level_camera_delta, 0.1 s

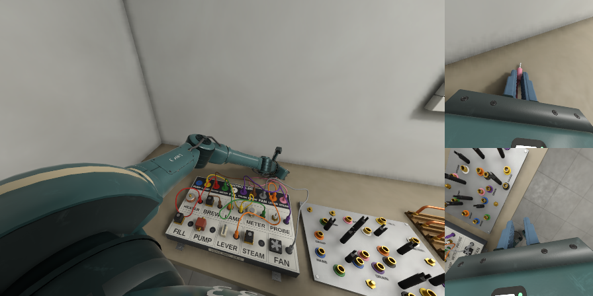R 381 352 9, 23 97 12, 44 1 -90, 22. L 309 523 556, 67 59 45, 56 0 -83, 11. Base. Head 40 34. Camera 539, 0 56 83, 100 0 0

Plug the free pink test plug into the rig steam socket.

R500500500 L500495500500500500489 B500500500
